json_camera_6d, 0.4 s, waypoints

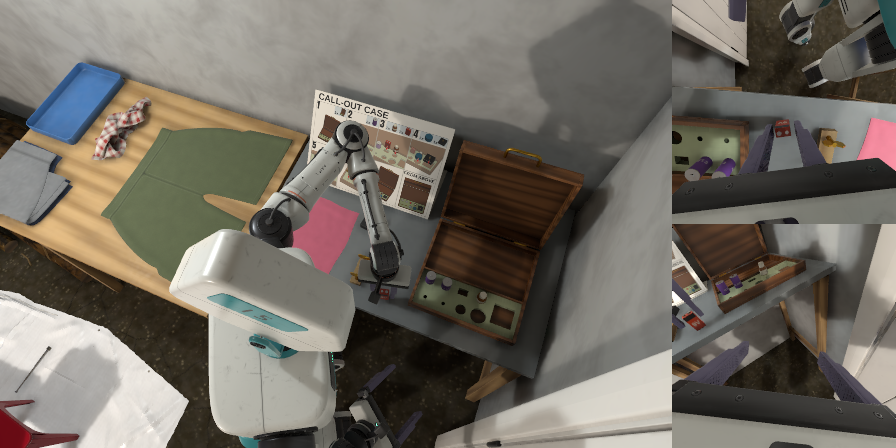R 177 444 1226, 62 -30 73, 49 87 -7, 128. L 134 191 1302, 8 45 89, -98 -13 16, 38. Base. Camera 2114, -8 -45 -89
{"right": {"position": [0.177, 0.444, 1.226], "rotation": [0.610, -0.401, -0.683, 0.493, 0.867, -0.068], "gripper": 0.128}, "left": {"position": [0.134, 0.191, 1.302], "rotation": [-0.185, 0.881, -0.435, -0.979, -0.129, 0.155], "gripper": 0.038}, "base": [0.000, 0.000, 0.000]}

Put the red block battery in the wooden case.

{"right": {"position": [0.177, 0.444, 1.226], "rotation": [0.610, -0.401, -0.683, 0.493, 0.867, -0.068], "gripper": 0.128}, "left": {"position": [0.134, 0.191, 1.301], "rotation": [-0.185, 0.881, -0.435, -0.979, -0.128, 0.155], "gripper": 0.000}, "base": [0.000, 0.000, 0.000]}
